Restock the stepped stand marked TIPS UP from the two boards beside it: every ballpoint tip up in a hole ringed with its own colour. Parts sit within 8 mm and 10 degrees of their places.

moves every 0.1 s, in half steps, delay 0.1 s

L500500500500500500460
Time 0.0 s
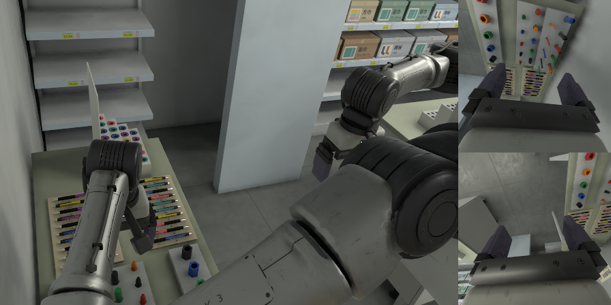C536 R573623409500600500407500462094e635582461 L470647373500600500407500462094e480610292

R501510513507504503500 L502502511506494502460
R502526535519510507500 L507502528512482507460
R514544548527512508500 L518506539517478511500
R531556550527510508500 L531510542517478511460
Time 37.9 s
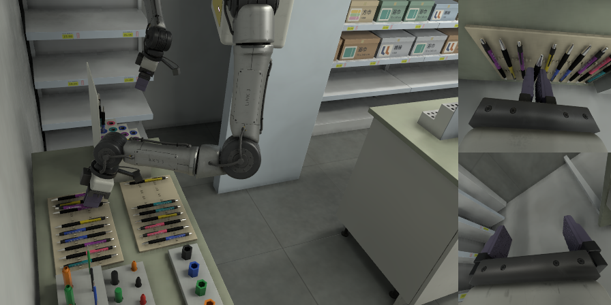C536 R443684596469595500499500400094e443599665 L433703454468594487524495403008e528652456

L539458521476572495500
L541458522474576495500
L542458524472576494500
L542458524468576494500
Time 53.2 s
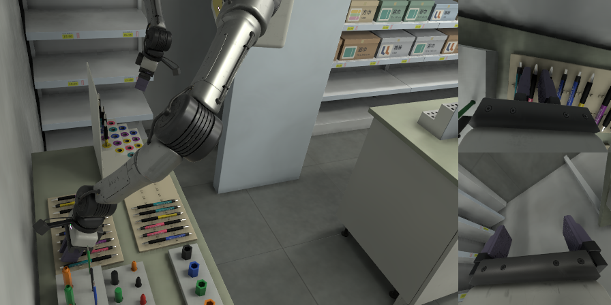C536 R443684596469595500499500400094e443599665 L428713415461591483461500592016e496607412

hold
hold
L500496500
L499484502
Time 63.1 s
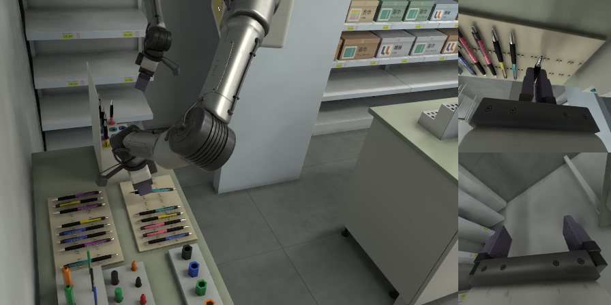C536 R443684596469595500499500400094e443599665 L467701471519598510465497594008e503614414

L462444578492510555500
L459440581492510557500
L457438580490510556500
L457438580490510556500
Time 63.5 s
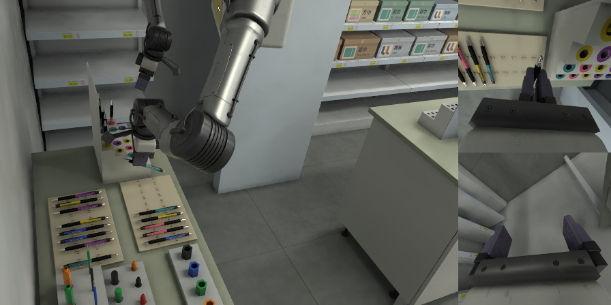C536 R443684596469595500499500400094e443599665 L457687490474597503476490597008e502619417

L455438579490510556500
L453438581489510558500
L449442579487510557500
L447446579487510559500
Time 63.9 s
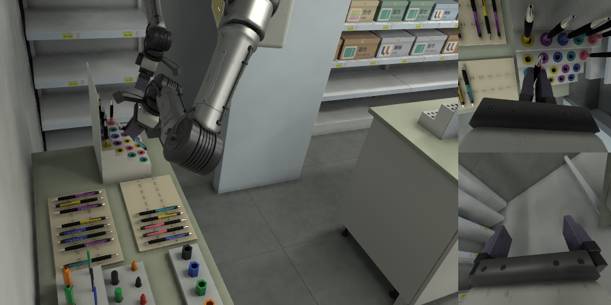C536 R443684596469595500499500400094e443599665 L449675505441581500486490599008e499627425

L442452575486510561500
L445462567487510557500
L450472558488508549500
L462484544490506539500e472516541
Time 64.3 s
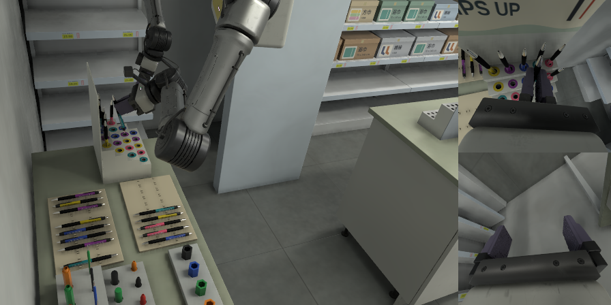C536 R443684596469595501499500400094e443599665 L437666520413550499496496600008e492637439

L477496528495504526500
L487504512497504514500
L496504505
hold
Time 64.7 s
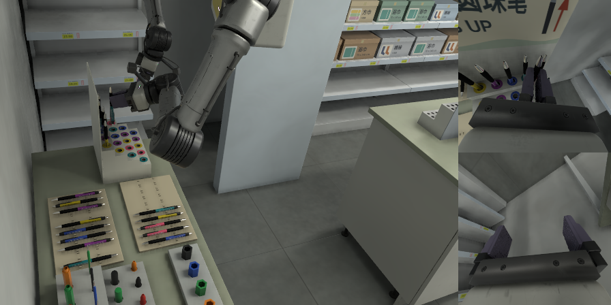C536 R444684596469595500499500400094e443599665 L432665526406534500500500600008e488640446

hold
hold
L501510498
L501520498
L500532500
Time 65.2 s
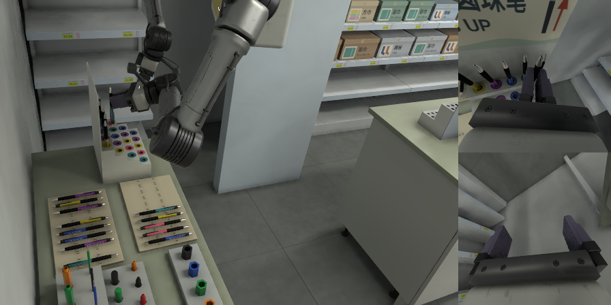C536 R443684596469595500499500400094e443599665 L432667526406535500500500600008e489640446

L500538500
L500542500
L500544500
L500538500
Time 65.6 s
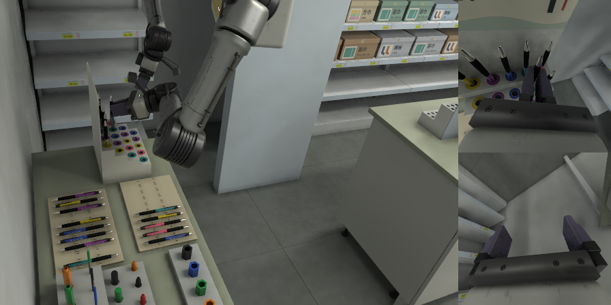C536 R443684596469595500499500400094e443599665 L432675526406534500500500600008e490642448

L500528500
L500514500
hold
hold
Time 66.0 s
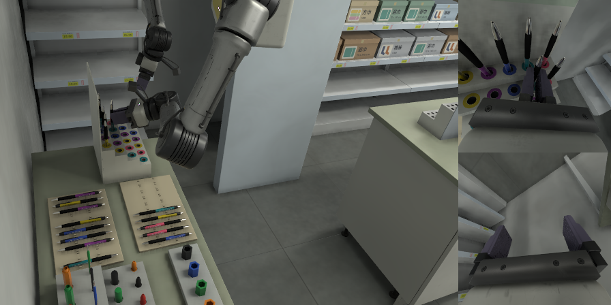C536 R443684596469595500499500400094e443599665 L432680526406535500500500600008e491643449

L500500500500498500510
L500500500500498500509
hold
hold
hold
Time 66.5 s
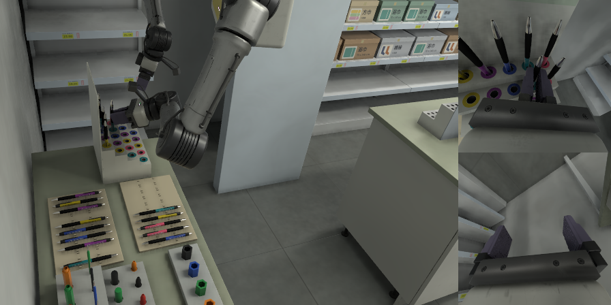C536 R443684596469595500499500400094e443599665 L432680526406535499499500600016e491643449

hold
L503500499
L515500499502500501500
L529500496504498500500
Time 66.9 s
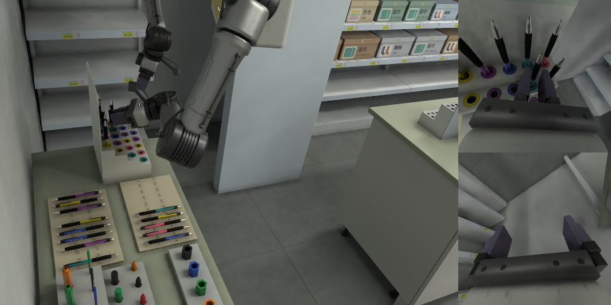C536 R443684596469595500499500400094e443599665 L433680526406535499499500600017e492643449

L536500484513488494500
L535500468522478491500
L530500449536464488500e537500480
L524500436548454486500
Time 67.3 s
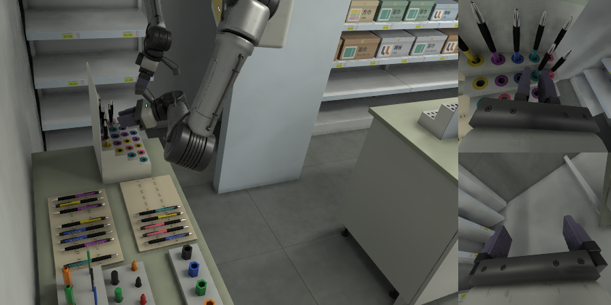C536 R443684596469595500499500400094e443599665 L440680521408539493487487598017e499644445

L518500428554448488500
L520502424557446489500
L518504423559446490500
L513506424559444490500
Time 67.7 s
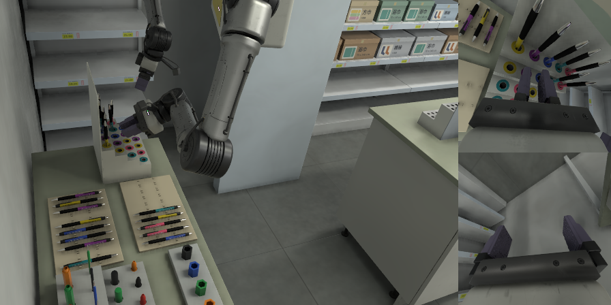C536 R443684596469595500499500400094e443599665 L444680507417552480454458578017e508643440

L509510424559444492500
L508512426560444495500
L505516425559442496500
L499518427557442496500e530472466
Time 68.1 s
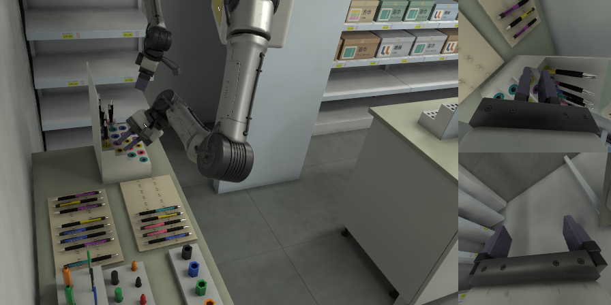C536 R443684596469595500499500400094e443599665 L447682491431567475428437528017e518638432

L494522430555440497500
L492524431554438499500
L490526434551438500500
L486528435549436499500
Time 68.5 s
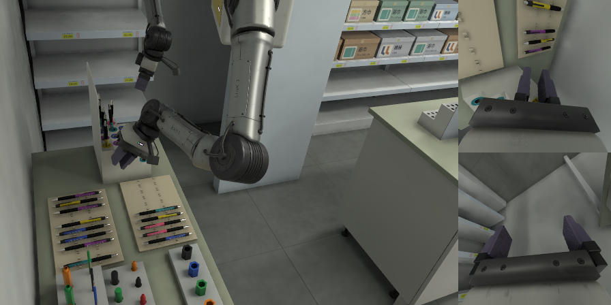C536 R443684596469595500499500400094e443599665 L446687475443579477428439467017e525633426

L484528434547434500500
L483530436544432502500
L483530436540428500500
L481530437537428499500
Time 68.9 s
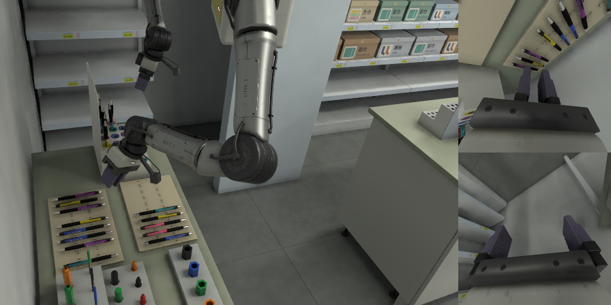C536 R443684596469595500499500400094e443599665 L442693461454587481457460419017e529632426

L480532439537426499500
L482532440535428498500
L485530448530434499500
L486528456525444501500
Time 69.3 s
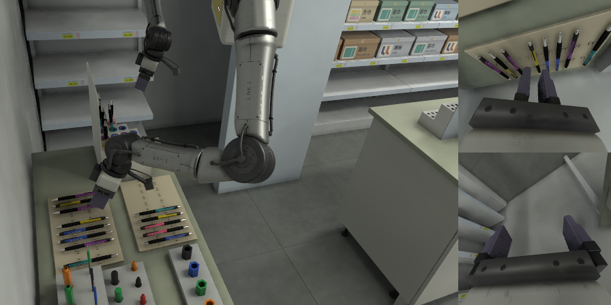C536 R444684596469595500499500400094e443599665 L438701446466593484514488402017e529638432

L490528471518462503500e492514516
L494524483510478502500e492508510
L496514492504490501500
hold
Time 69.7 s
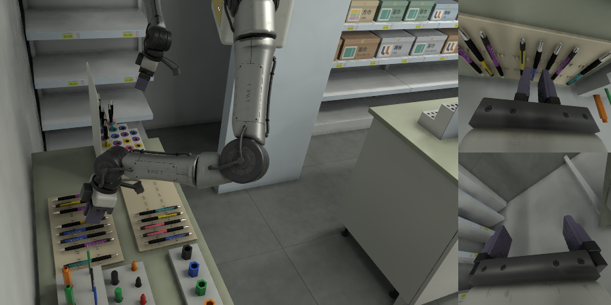C536 R444684596469595500499500400094e443599665 L436706441468594487538500407017e528640434

L502500501
hold
hold
hold
L500516500
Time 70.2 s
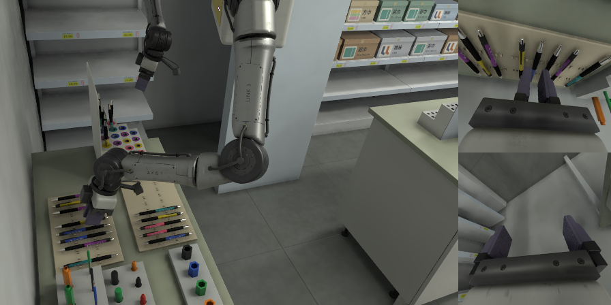C536 R443684596469595500499500400094e443599665 L436706441468594487539500408017e528640435

L500532500
L500532500
L500522500
L500512500
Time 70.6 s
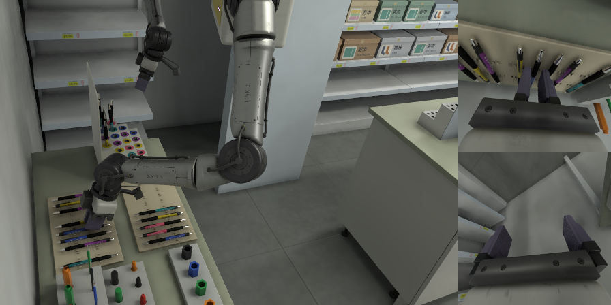C536 R444684596469595500499500400094e443599665 L436712441468594487539500408017e527642437

hold
L500500500
hold
L500500500500500500483
L500500500
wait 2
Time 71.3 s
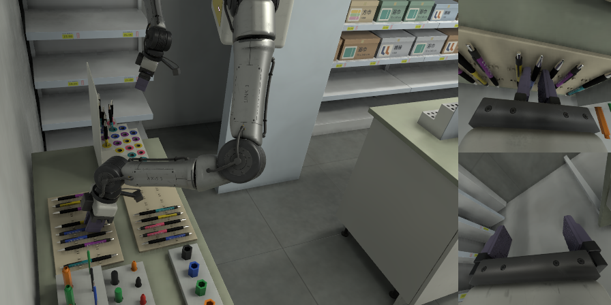C536 R443684596469595500499500400094e443599665 L436713441468594487539500408017e527642437

hold
hold
L500496500
L500482500
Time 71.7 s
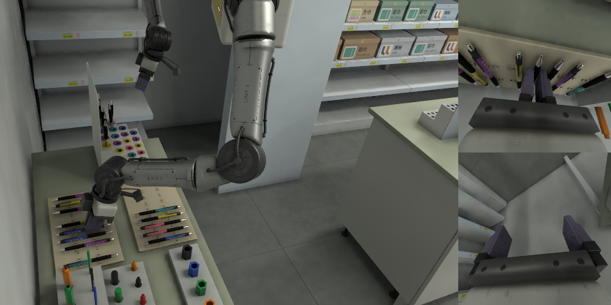C536 R443684596469595500499500400094e443599665 L436713441468594487539500408008e527642437

L502466501498504499500
L508456507493516497500
L515452516487532495500
L524452528480550497500
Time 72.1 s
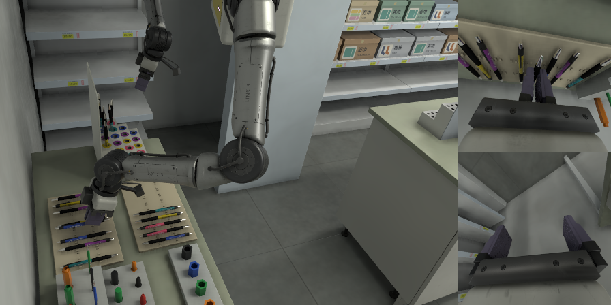C536 R443684596469595500499500400094e443599665 L437705442468594486531496405008e529638432

L529452536475566497500
L534454540471574498500
L535456543468576499500
L534456547467576498500
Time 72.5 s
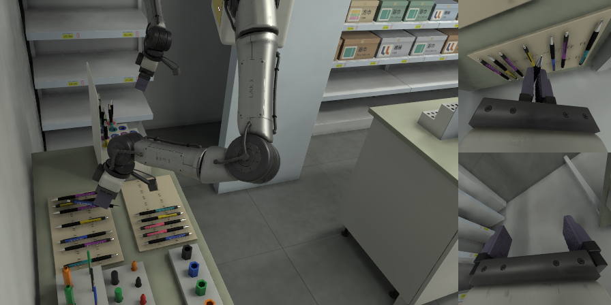C536 R443684596469595500499500400094e443599665 L444695450463591484483477404008e532629423

L533456549463576497500
L529456549461574496500
L526456550458570497500
L523456553454570498500
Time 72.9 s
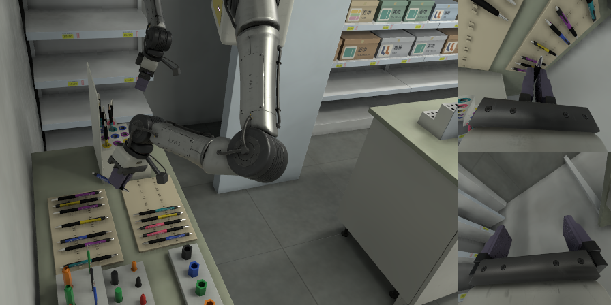C536 R443684596469595500499500400094e443599665 L451685460455588482436455438008e531623417

L517456558451568501500
L507458560450566503500
L500462564447564504500
L490464567447564506500
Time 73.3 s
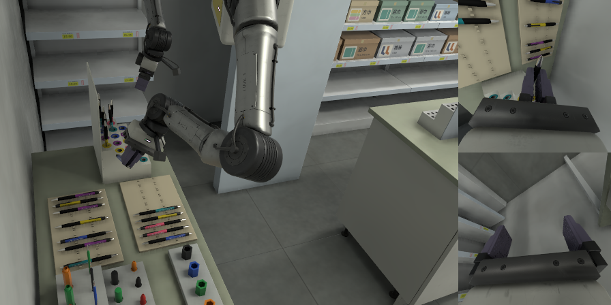C536 R444684596469595500499500400094e443599665 L454677471446581477419442488008e528624418

L482466570446560508500
L475470572445558509500
L471474577445558511500
L467478577444556513500
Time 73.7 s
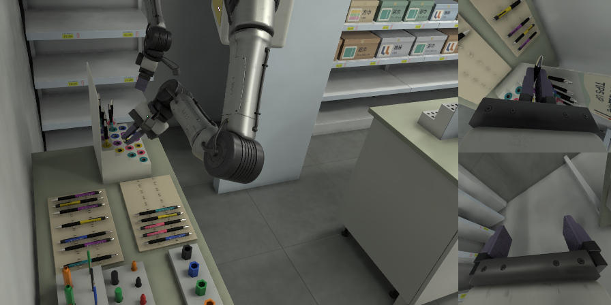C536 R443684596469595500499500400094e443599665 L450669488429565475434448554008e516633427

L464482578444556513500
L460484579443556515500e434516535
L461488577445554516500e433508531
L466492568451548518500
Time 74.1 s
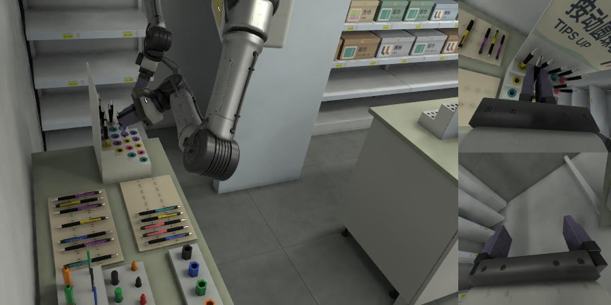C536 R444684596469595500499500400094e443599665 L442665505413548484469474592008e503638435

L472498558461542518500
L480504542474532514500
L486506525485520507500
L494506511492508504500
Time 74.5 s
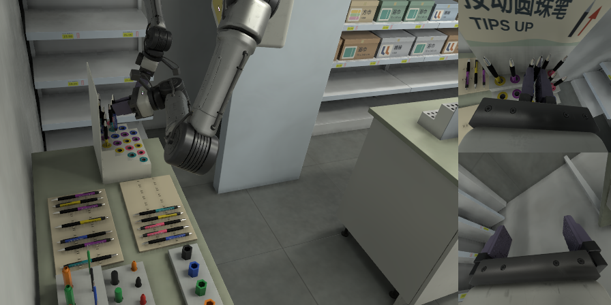C536 R443684596469595500499500400094e443599665 L436665516406535498497498600008e496638438

L499502504497502501500
hold
hold
L501510498
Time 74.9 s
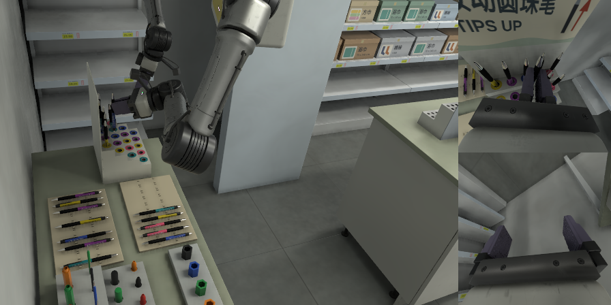C536 R443684596469595500499500400094e443599665 L436665517406534500500500600008e496638438

L501520498
L503530499
L500536500
L500542500
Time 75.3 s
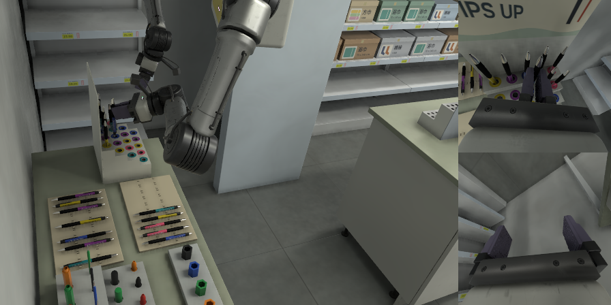C536 R444684596469595500499500400094e443599665 L436671517406534499499500600008e497639439

L500544500
L502538501
L500528500
L500514500
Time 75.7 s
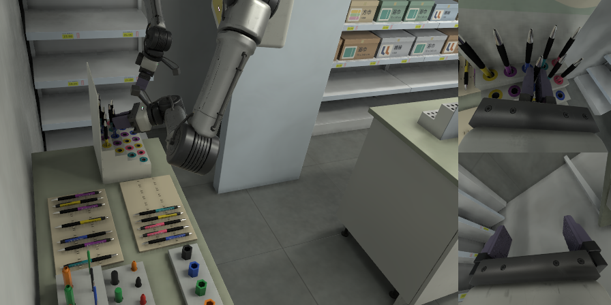C536 R444684596469595500499500400094e443599665 L436679517406534499499500600008e498640441

hold
hold
L500500500500500500510
L500500500500500500509
hold
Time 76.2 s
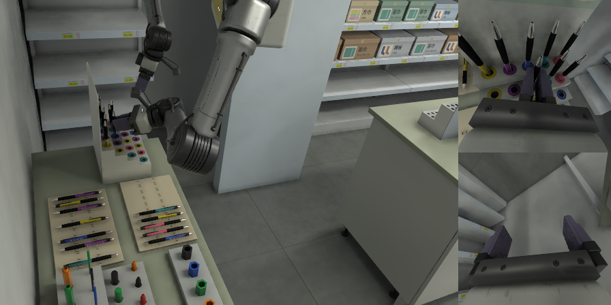C536 R443684596469595500499500400094e443599665 L436680517406534500499500600013e499641441

hold
L502500501
L515500499
L530500494501500498500e510498491
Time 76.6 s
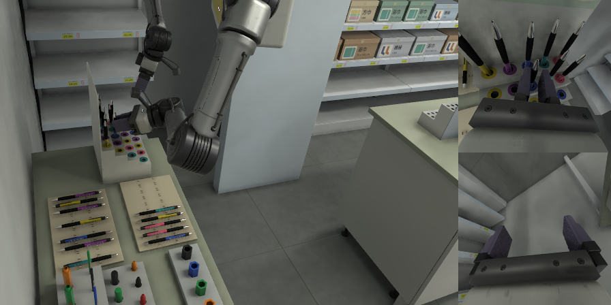C536 R443684596469595500499500400094e443599665 L437680517406534500499500600017e499641441

L538502478500498494500
L535502458502494488500
L528504429503492480500
L519508404505488474500
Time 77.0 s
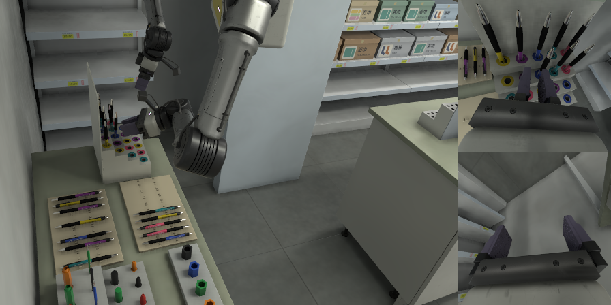C536 R443684596469595500499500400094e443599665 L444680511409540498497499600017e502639437

L507512385507486469500
L495518381509486465500e509422424
L472524387510486463500
L450534400510486463500
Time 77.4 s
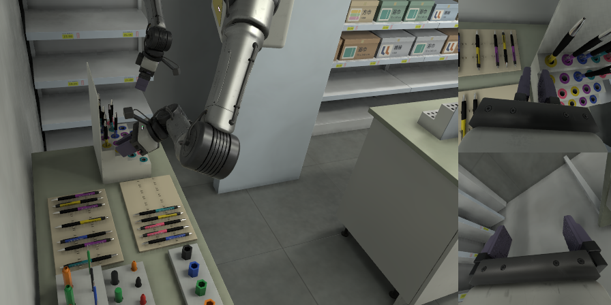C536 R444684596469595500499500400094e443599665 L445683486421561492486495599017e507626421

L428542418511486464500
L414548432511486466500
L403548447507484469500
L401550463505484470500
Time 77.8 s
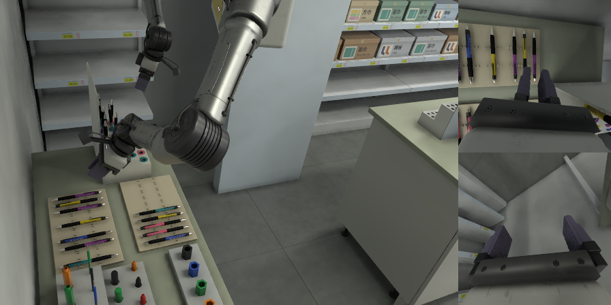C536 R444684596469595500499500400094e443599665 L428693469441580490474493596017e500616416

L410548479502484473500
L422544486498484476500
L449538494498488482500
L473530498499494491500
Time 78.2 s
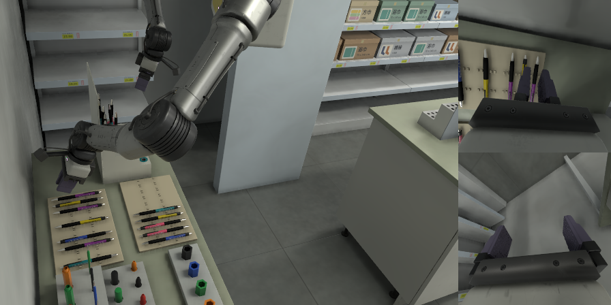C536 R443684596469595500499500400094e443599665 L409703464458590485462498593017e484619425

L492518499
L498506499498500499500
hold
hold
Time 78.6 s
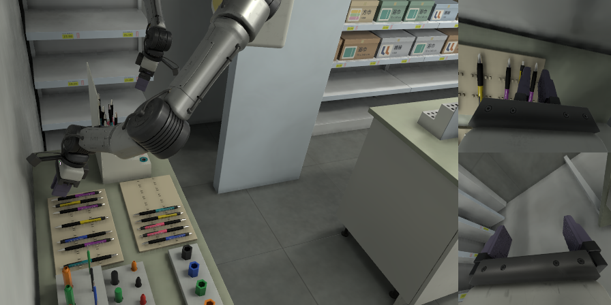C536 R443684596469595500499500400094e443599665 L407706464461591483461500592017e480621429

L499516502
L499530504
L500532506
L501524503
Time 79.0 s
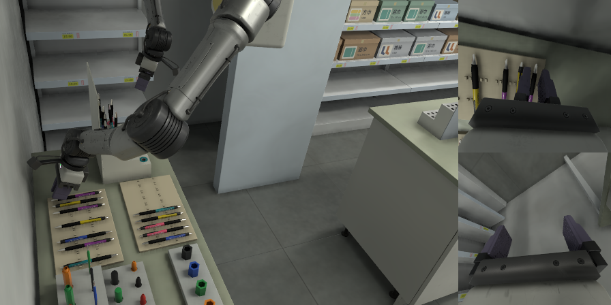C536 R443684596469595500499500400094e443599665 L407711465461591483461500592017e479623432

L500512500
hold
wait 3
L500500500500500500483
hold
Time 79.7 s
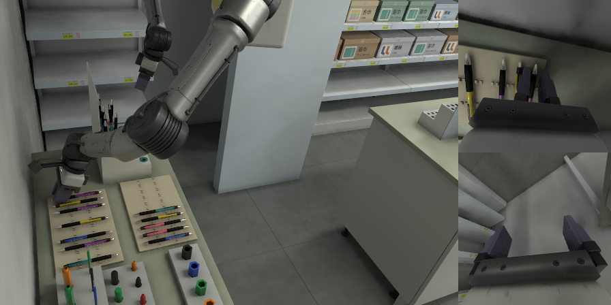C536 R443684596469595500499500400094e443599665 L407712465461591483461500592017e479624433

hold
hold
hold
hold
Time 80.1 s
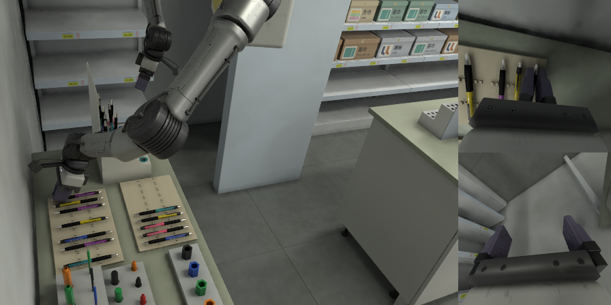C536 R443684596469595500499500400094e443599665 L407712465461591483461500592008e479624433

L501492498
L501476498
L507458498502502505500
L517444500503504514500
L536438501503508527500
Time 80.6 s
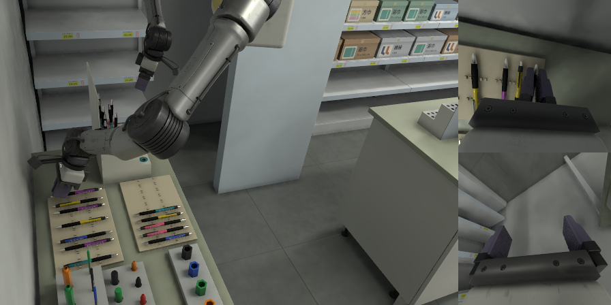C536 R443684596469595500499500400094e443599665 L408706465458589485462498592008e482620427

L552434504502512539500
L565428514501514549500
L570424524499514555500
L570424535496512556500
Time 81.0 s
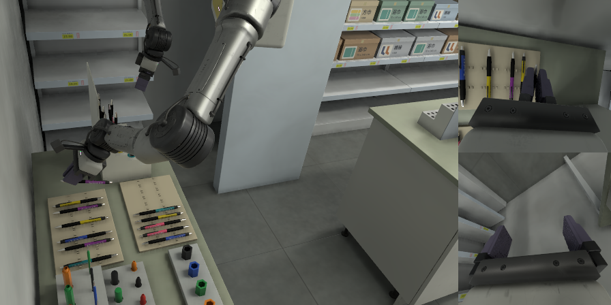C536 R443684596469595500499500400094e443599665 L419691466432573490472487595008e500617417

L569424543492508557500
L568422553489506558500
L565422561487506557500
L558426567487506559500e530538524
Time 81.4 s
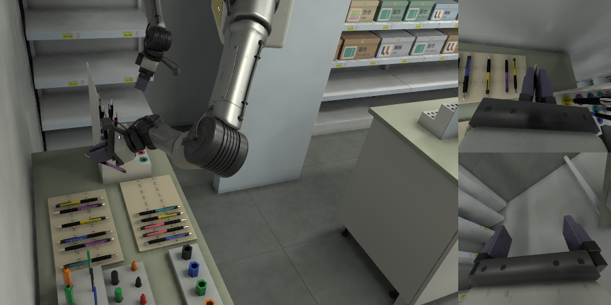C536 R444684596469595500499500400094e443599665 L434674476408539491484485598008e514621416

L550432572486504561500e516548536
L536442582485504563500e505558551
L518454588483506562500e489564564
L498470585485506558500e475562567
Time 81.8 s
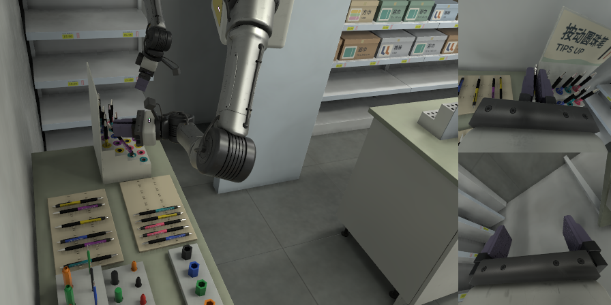C536 R444684596469595500499500400094e443599665 L443662489400501492492490599008e516629423

L485484575487506553500e464554568
L482496559489504541500
L485506539493504525500
L492510521495502513500
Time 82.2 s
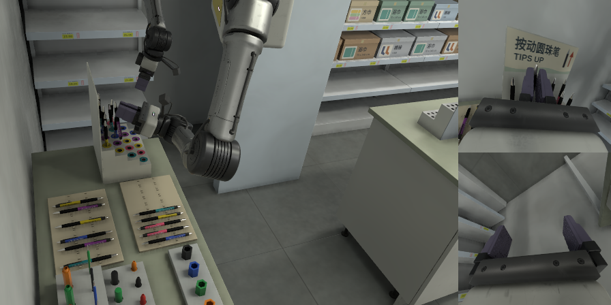C536 R443684596469595500499500400094e443599665 L441658506408461498499498600008e508642438

L497506507
hold
hold
L500508500
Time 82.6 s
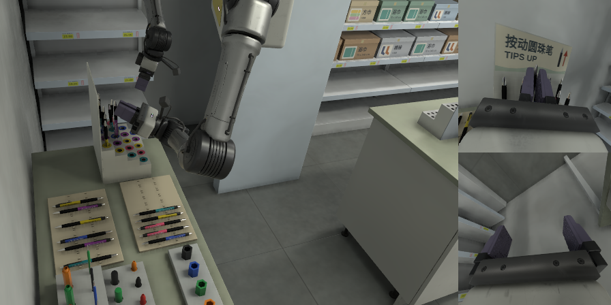C536 R443684596469595500499500400094e443599665 L440659508410457499499500600008e508642440

L500520500
L500530500
L500538500
L500544500
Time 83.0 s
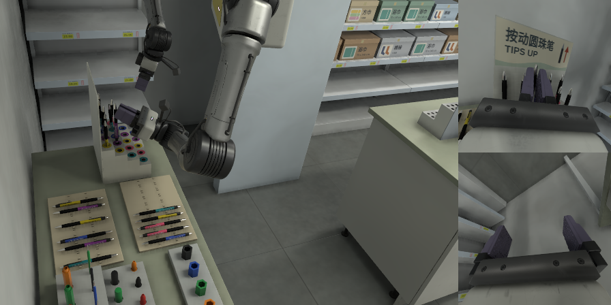C536 R443684596469595500499500400094e443599665 L440663508410457499499500600008e508644442

L500544500
L500538500
L500528500
L500514500
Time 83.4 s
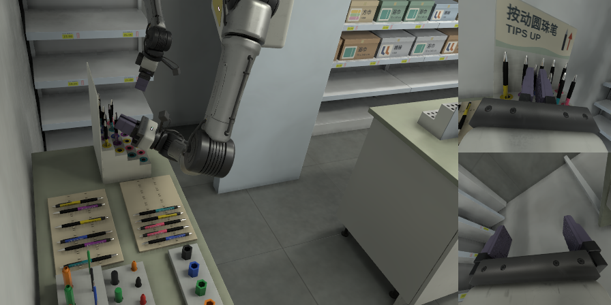C536 R443684596469595500499500400094e443599665 L440671508410457499499500600008e508646445

hold
hold
L498500499500502500510
L500500500500502500509
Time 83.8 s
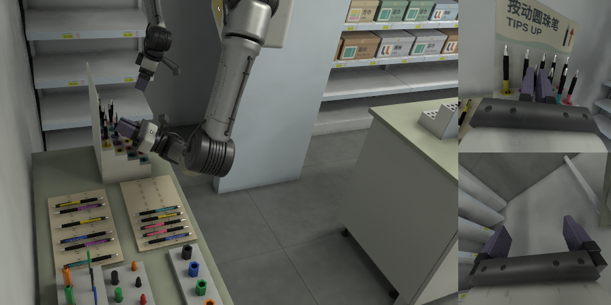C536 R444684596469595500499500400094e443599665 L440673508409458500500500600008e508647446

hold
hold
hold
hold
